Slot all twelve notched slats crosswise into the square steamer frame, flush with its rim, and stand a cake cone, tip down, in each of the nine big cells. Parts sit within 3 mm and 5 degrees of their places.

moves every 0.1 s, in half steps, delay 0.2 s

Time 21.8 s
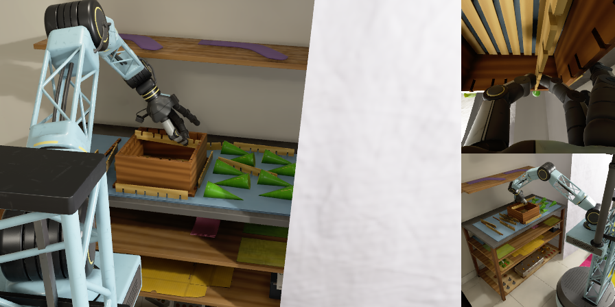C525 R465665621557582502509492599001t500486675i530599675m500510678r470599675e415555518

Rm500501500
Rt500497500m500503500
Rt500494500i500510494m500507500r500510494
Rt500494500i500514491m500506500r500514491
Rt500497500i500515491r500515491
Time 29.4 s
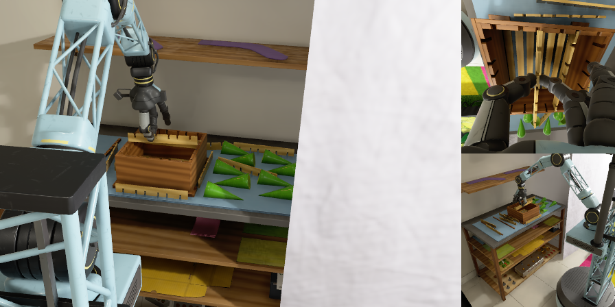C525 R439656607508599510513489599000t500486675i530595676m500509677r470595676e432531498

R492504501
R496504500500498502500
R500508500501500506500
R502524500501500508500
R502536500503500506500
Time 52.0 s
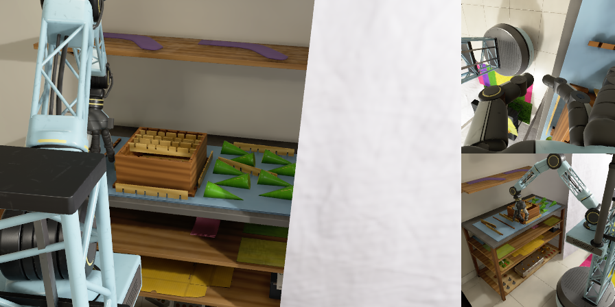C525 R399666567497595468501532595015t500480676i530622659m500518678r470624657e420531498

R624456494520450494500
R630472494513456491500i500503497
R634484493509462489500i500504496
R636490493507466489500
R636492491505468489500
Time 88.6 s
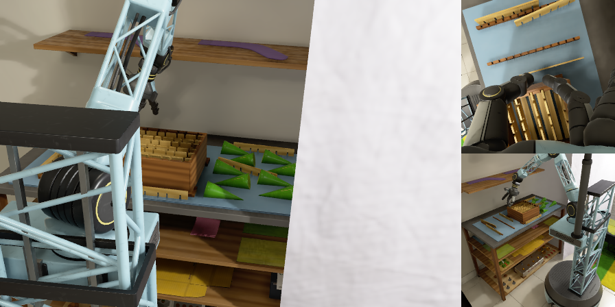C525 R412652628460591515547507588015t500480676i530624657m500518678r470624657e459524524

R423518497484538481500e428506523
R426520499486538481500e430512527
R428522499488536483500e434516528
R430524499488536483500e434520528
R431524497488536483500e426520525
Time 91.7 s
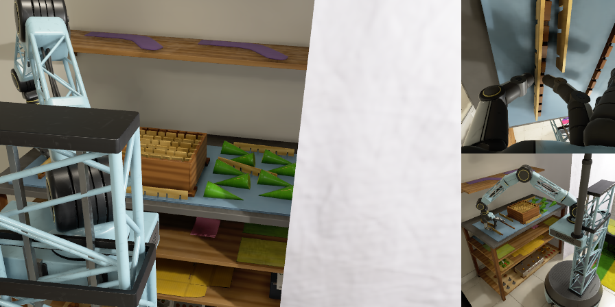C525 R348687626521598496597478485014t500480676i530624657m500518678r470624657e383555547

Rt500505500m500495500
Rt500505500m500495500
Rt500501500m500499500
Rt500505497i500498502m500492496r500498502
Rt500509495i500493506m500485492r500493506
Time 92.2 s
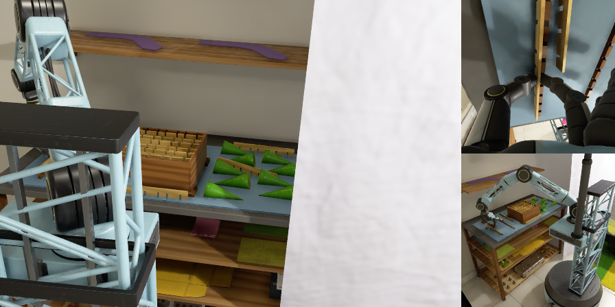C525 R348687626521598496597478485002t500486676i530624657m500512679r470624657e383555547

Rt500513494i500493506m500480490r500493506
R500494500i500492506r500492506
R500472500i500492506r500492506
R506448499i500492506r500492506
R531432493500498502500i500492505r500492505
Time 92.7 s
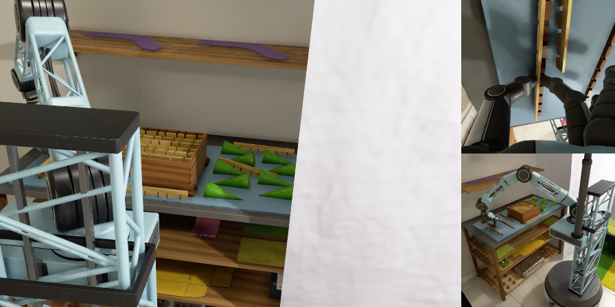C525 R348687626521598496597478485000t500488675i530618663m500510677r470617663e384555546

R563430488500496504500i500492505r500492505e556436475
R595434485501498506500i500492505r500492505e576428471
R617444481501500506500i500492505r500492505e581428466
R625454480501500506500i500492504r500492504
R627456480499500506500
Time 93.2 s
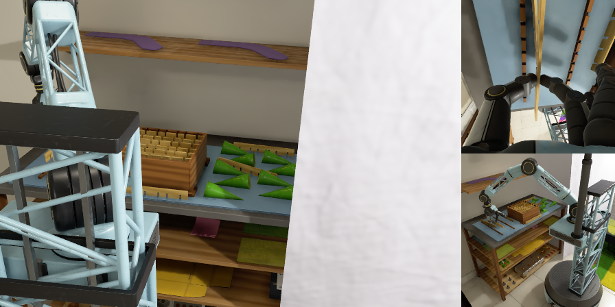C525 R360671624519598497597481487000t500488675i530606671m500510677r470605671e394541540

R627456480499502506500
R629456480501502506500i500496501r500496501
R627456480
R627456480498500502500e567466463
R629464482494500503500
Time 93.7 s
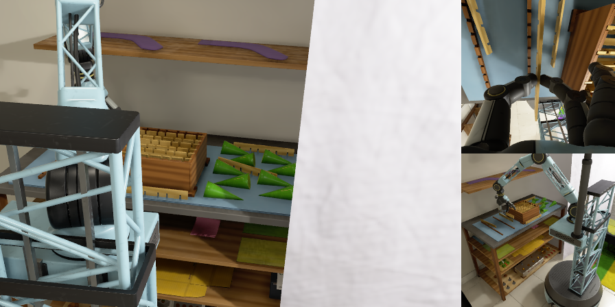C525 R393659619512599498598487486000t500488675i530597675m500510677r470597675e415525529

R631472481492500503500
R617488483492500503500
R597500485494500503500
R563516490
R532526495
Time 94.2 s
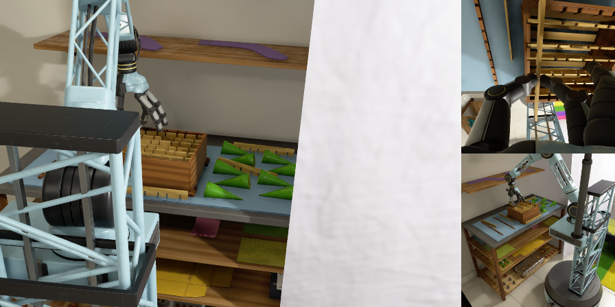C525 R427651614509599494599490487000t500488675i530594676m500510677r470594676e431518521

R508520499
R502508500
R500498500500500498500
hold
hold
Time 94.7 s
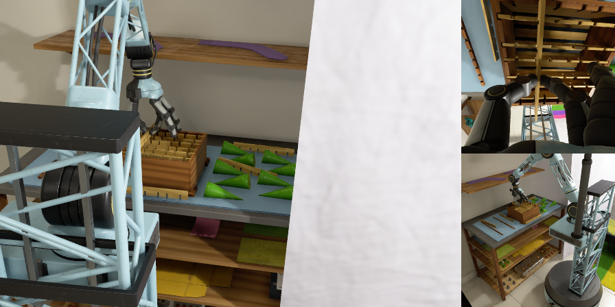C525 R436655612509599493599491487000t500488675i530594676m500510677r470594676e434519522

R500508502500502498500
R498516504500502496500
R496520504
R498516502500500498500
R502508502
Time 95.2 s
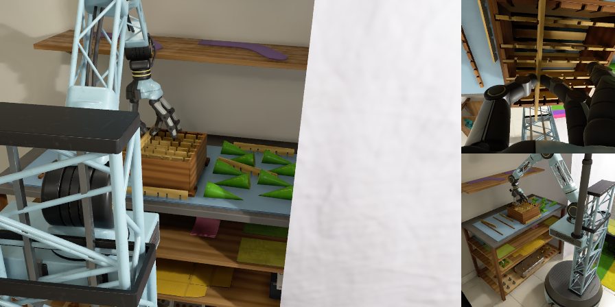C525 R436656613510599492598489486000t500488675i530594676m500510677r470594676e433520524

R501504506
R500506504504500500500
R500510500506500499500
R500516498508500499500
R500522498508500499500
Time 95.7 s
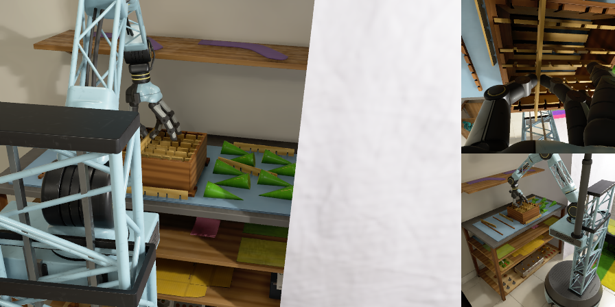C525 R435659613511599493598488486000t500488675i530594676m500510677r470594676e432521525

R500520498
R500514500
R500508500502500500500
hold
hold
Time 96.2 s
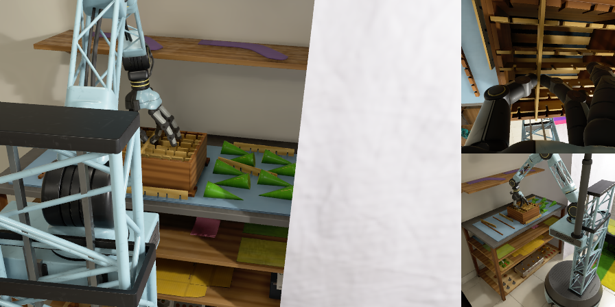C525 R435664613512599498598488485000t500488675i530594676m500510677r470594676e432521525

Rt500509496m500486494
R500500500t500503499m500495498
Rt500499500m500501500
hold
Rt500499500
Rt500499500m500500499
Rt500497500i500504498m500503500r500504498
Rt500494500i500512494m500505500r500512494
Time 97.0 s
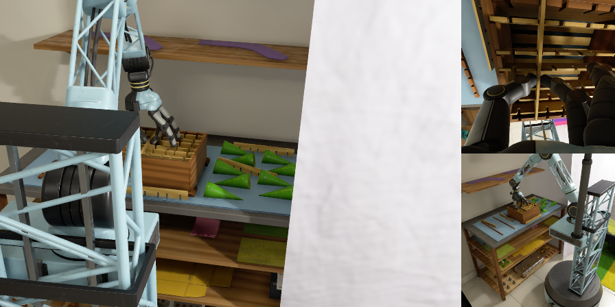C525 R435664613512599499598488485003t500486676i530594676m500512678r470594676e432521525

Ri500516491m500505500r500516491
Ri500520488m500503500r500521488
R500496500r500514491
R502476500i500510493r500511492e509492489
R510456499500496498500i500508494r500508494
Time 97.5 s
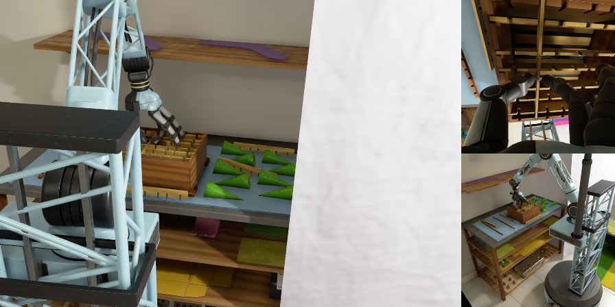C525 R435664613512599498598488485013t500481676i530610668m500517677r470610668e432521525

R542456498500486496500i500507495
R572472499500476496500i500505496
R606486498499466494500r500502498
R626492496499460492500r500501499
R634496495497456490500
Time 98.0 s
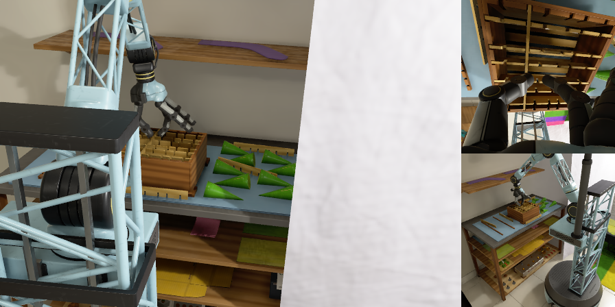C525 R444656613514599500599486495014t500480676i530624658m500517677r470624658e435518520

R634498497497456490500e555500491
R634504497499456488500e558504492
R634508497499454488500
R628524498497452486500
R627540500497454486500
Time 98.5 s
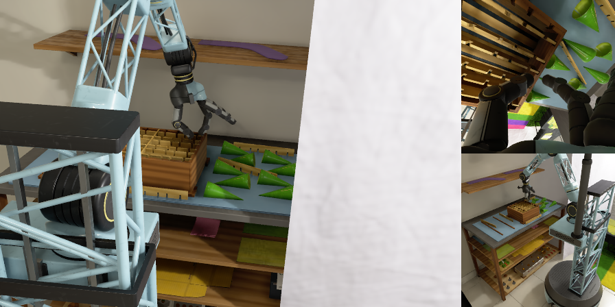C525 R479655612521598505592478534014t500480676i530624657m500517677r470624657e449517517

R623556500496454484500
R617560501496454482500
R603558502496458484500
R585552502497466486500e546532522
R560538500497476490500
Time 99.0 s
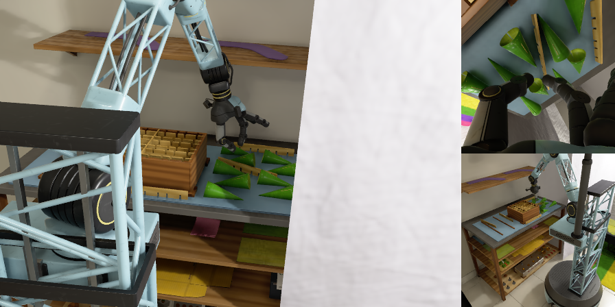C525 R512666612530595512565471570014t500480676i530624657m500518677r470624657e464524521

R538524502499484492500
R516510502
hold
R500500500
R500500500
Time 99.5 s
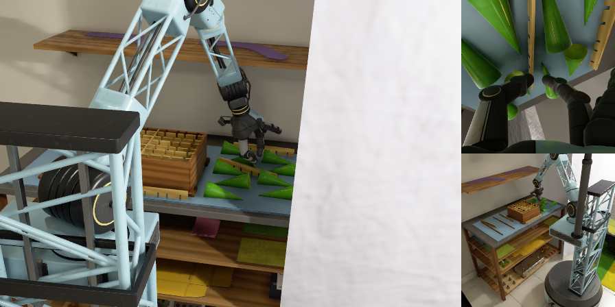C525 R527675613534593516547468583014t500480676i530624657m500518677r470624657e472529525

R500502500
R498514500
R498530502498500500500
R498546502
R500550502
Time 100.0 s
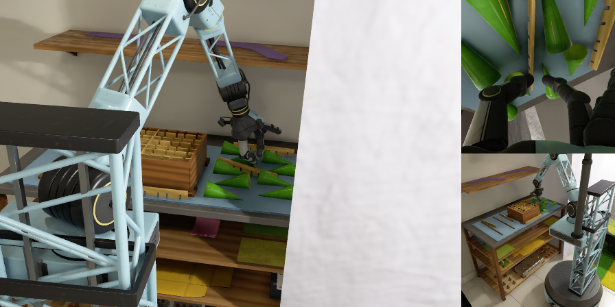C525 R527676613534593517547468582014t500480676i530624657m500518677r470624657e472530526

R498540500
R500526500
R500514498
hold
hold
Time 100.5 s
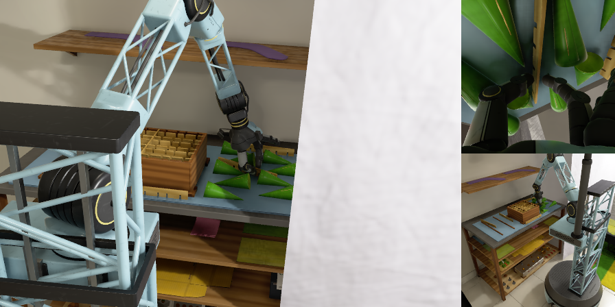C525 R527686613534593515547469583014t500480676i530624657m500518677r470624657e472535532

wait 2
Rt500501500
Rt500505500m500496500
hold
Rt500505500
Rt500505500m500496500
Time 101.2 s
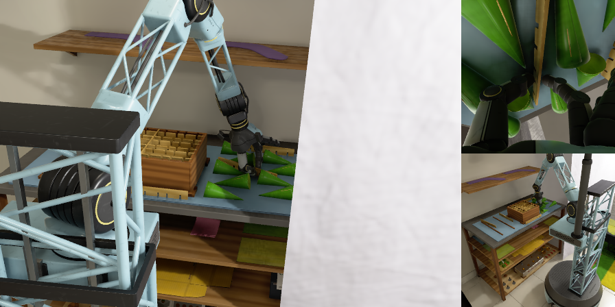C525 R527687613534593516547469583011t500482676i530624657m500516678r470624657e472536532

Rt500505500
Rt500505500m500496500
Rt500502499m500496499
Rt500506497i500495505m500489495r500494505
Rt500511494i500493506m500482491r500493506
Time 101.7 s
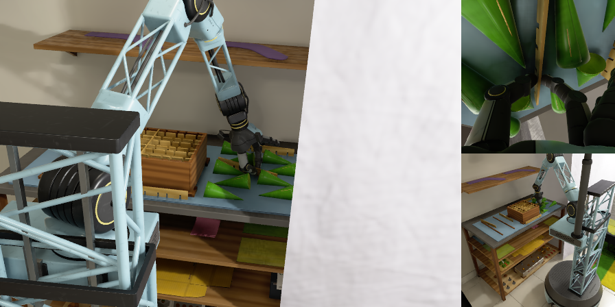C525 R527687613534593516547469583002t500487676i530624657m500513678r470624657e472536532

R500496500t500512494i500493506m500482491r500493506
R500476500t500512494i500492506m500481491r500492506
R498452500t500512495i500492506r500492506
R486430499502510504500i500492506r500492506
R472420501503520510500i500492505r500492505
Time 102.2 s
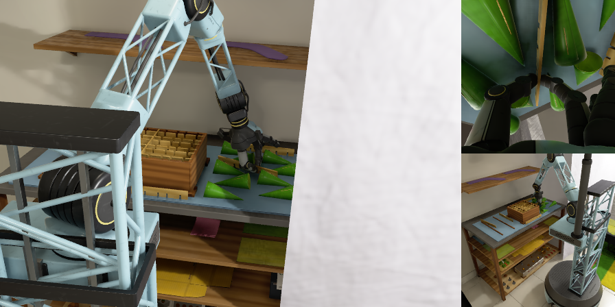C525 R527684613534593516547469583000t500488675i530615665m500511677r470615665e472535531

R448420499504536516500i500492505r500492505e484462459
R425424495502550520500i500493504r500492505e475466466
R407432491500558520500i500493504r500492504e463470475
R398442486498560520500
R390454482492558519500
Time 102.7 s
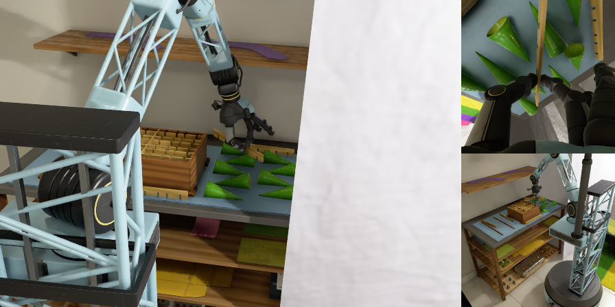C525 R514664612527596509573473563000t500488675i530604672m500511677r470603673e467525521

R386464481487556515500i500497501r500496502
R381472479483552512500
R381480475479548508500i500497501r500496501
R385486475478546506500i500496501
R391490476480542504500
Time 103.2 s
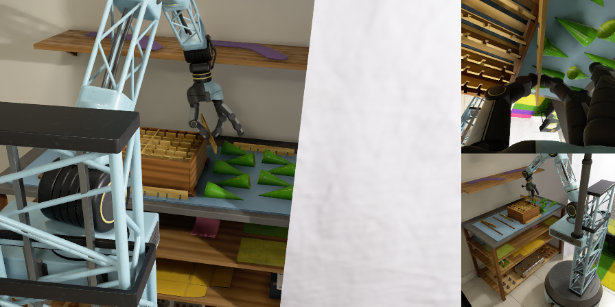C525 R484653606515598490597488520000t500488675i530598675m500511677r470596676e455520519

R410494479486534503500e475504512
R430502483490526501500e483504510
R459516488494518501500
R480526496
R494520499
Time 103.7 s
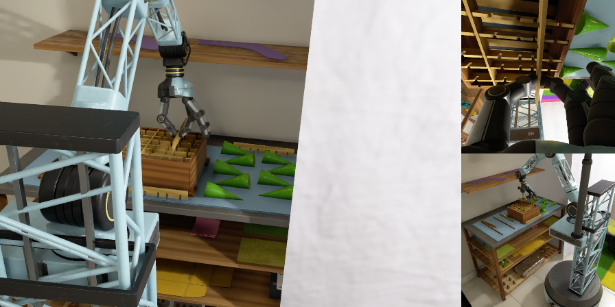C525 R460652601507596475599490490000t500488675i530594676m500511677r470594676e446520522

hold
hold
hold
R502506502500504498500
R502510502502506496500
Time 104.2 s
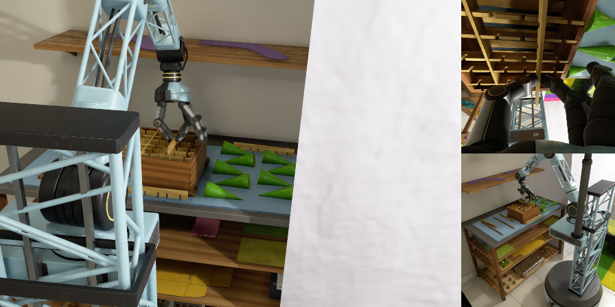C525 R459655600506596474599490489000t500488675i530594676m500511677r470594676e445521524

R502514500502504496500
R500512500
R500508504
R501506508
R500506504502500500500
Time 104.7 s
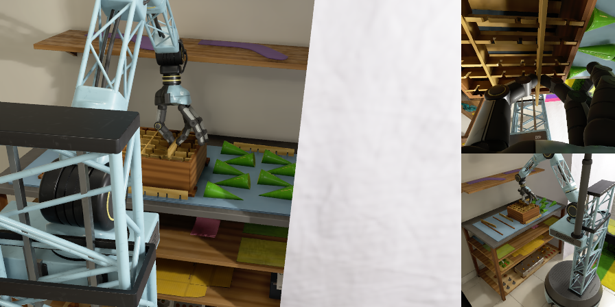C525 R459658601508596474598488486000t500488675i530594676m500511677r470594676e444522525

R500510500506500499500
R500516498508498499500
R500520498508498497500
R500516500
hold
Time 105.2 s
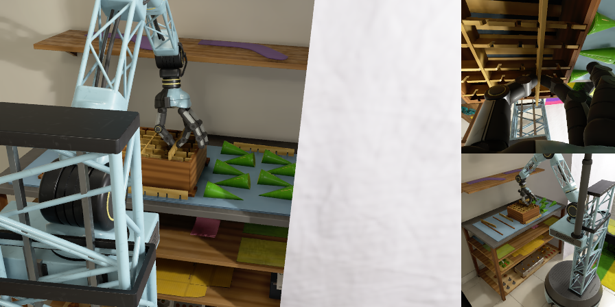C525 R459661601509597478598488486000t500488675i530594676m500511677r470594676e444522525

hold
hold
Rt500506497m500491496
Rt500501500m500499500
Rt500499500m500501500
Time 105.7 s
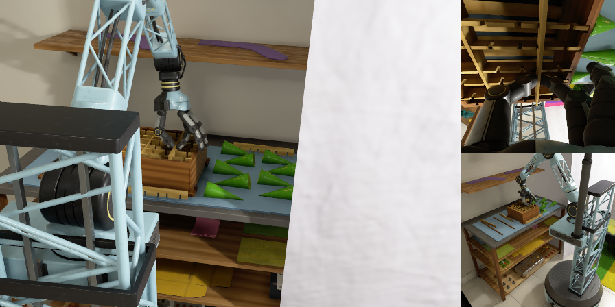C525 R459662601509597479598487486000t500488675i530594676m500511677r470594676e444522525

Rt500499500
Rm500500499
Rt500498500i500502499m500501500r500502499
Rt500494500i500504498m500504500r500504498
Rt500494500m500505500
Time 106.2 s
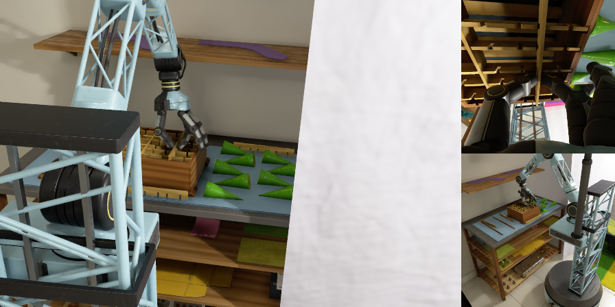C525 R459662601509597479598487486003t500486676i530594676m500513677r470594676e444522525

Ri500509496m500503500r500509496
Ri500517491r500513493
R500486500i500517490r500520488
R498464500i500515490m500501501r500518488
R488452505500490504500i500512491r500514490
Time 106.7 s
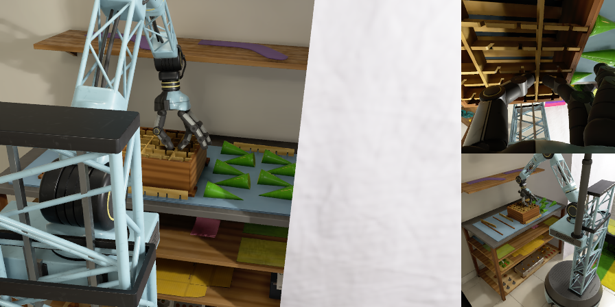C525 R459662601509597479598487486013t500481676i530608669m500517677r470606670e444522525

R471458513501474508500i500509493r500508494
R452474523501458512500i500506495
R435488530504444516500r500502498
R425498533504434518500
R423504536506432518500e513510513
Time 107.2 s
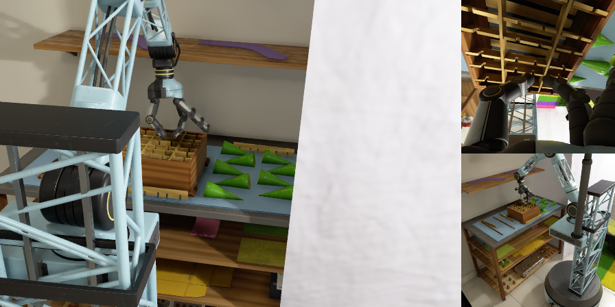C525 R452652605507598482599494509015t500480676i530624658m500518678r470624658e443519521

R423508538506432516500
R425510535508432515500
R425512535509432513500
R425512535509432513500
R427512535509432511500
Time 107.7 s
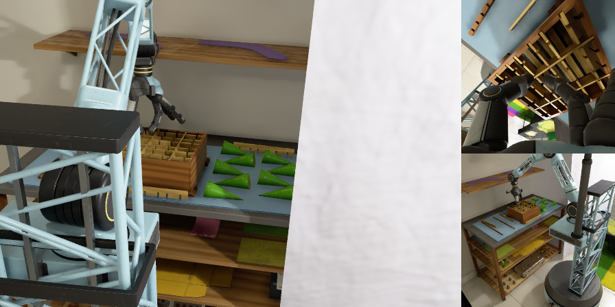C525 R431654614502599490574505567015t500480676i530624657m500518678r470624657e445522525

R427510535511432511500
R427512533511432511500e514522525
R429514535513432509500e515524527
R431520535515432507500e511526529
R429520533515432507500
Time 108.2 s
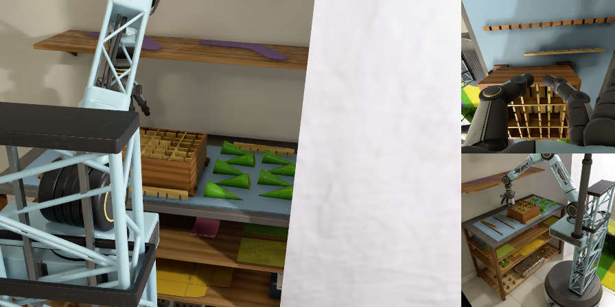C525 R411657624496600498519502598015t500480676i530624657m500518678r470624657e446527531

R431522535515432505500
R433526537516434502500
R431528535516432502500
R431526533516432502500
R433528535518432500500
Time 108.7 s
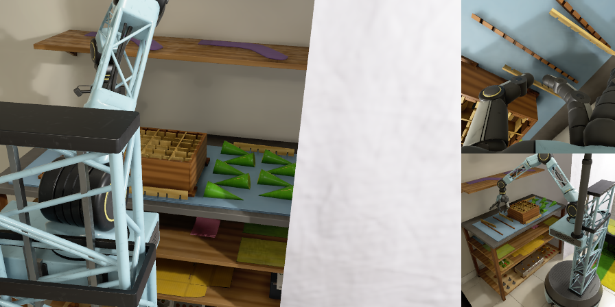C525 R392664633491599507457490590015t500480676i530624657m500518678r470624657e448535540

R433528535520434498500e502544538
R431528535520434498500e500546538
R435528534520434498500e495546537
R439526532520438496500e491544533
R446524527520446496500e491538527
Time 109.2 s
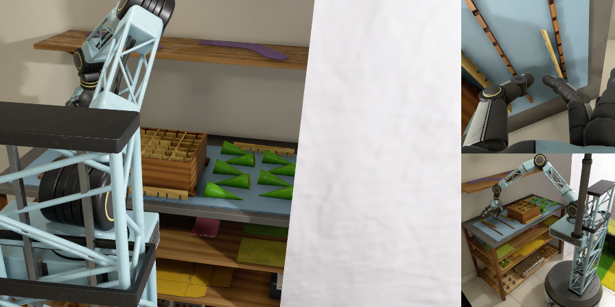C525 R374671643485598515413480544015t500480676i530624657m500518678r470624657e447547551

R458518520516458496500e492530521
R471512513512472499500
R485506508506486499500
hold
hold
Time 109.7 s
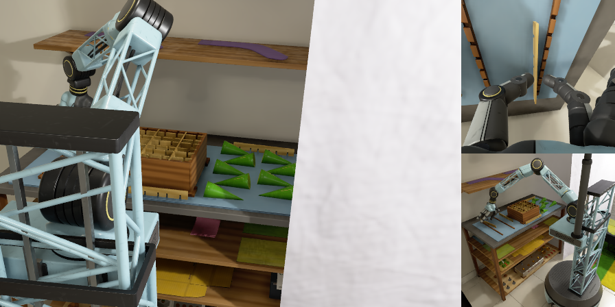C525 R362676649480596521402479503015t500480676i530624657m500518678r470624657e445557558

R500500500502500500500
hold
R500500500500500500500
R502512498
R499536494500498502500
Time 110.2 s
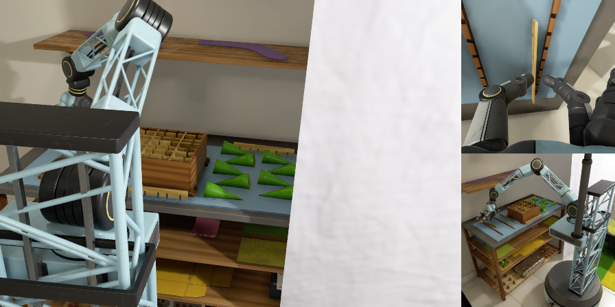C525 R361676649481596522402480502015t500480676i530624657m500518678r470624657e445557558

R497552492
R500552496
R500536498
hold
hold
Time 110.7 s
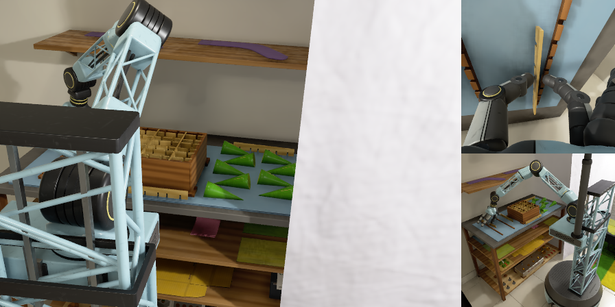C525 R361686648480596521402479501015t500480676i530624657m500518678r470624657e444560560

hold
R500500500
Rt500501500m500498500
Rt500505500m500494500
hold
Rt500505500m500494500
Rt500505500m500494500
